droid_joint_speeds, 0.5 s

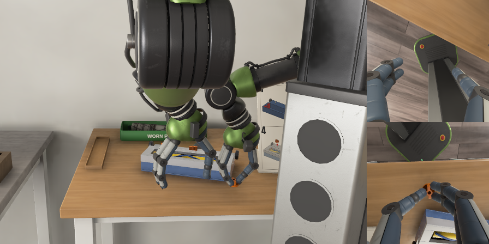R joints -41 -25 96 -6 -106 -10, 185 -142 50, 4 6 -100, 63 77 7, 7, tips 0 -11 144, 12 13 147, -12 13 147. L joints -40 -28 108 40 -71 97, 197 40 111, 0 2 -100, -39 -92 -2, 92, tips 0 55 146, 12 -54 147, -12 -54 147. Torso joints 829. Base. Camera -319 632 474, 63 -72 -29, -74 -67 3

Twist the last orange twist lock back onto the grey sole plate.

[0.65, -0.06, 0.14, -0.85, 0.80, -1.91, 1.00, 0.000, 0.000, 0.000, 0.000, 0.000, 0.000, 0.000, 0.000, 0.000, 0.00, 0.00, 0.00, 0.00, 0.00, 0.00, 0.27, 0.000, 0.000, 0.000, 0.000, 0.000, 0.000, 0.000, 0.000, 0.000, 0.000, 0.000, 0.000, 0.000]
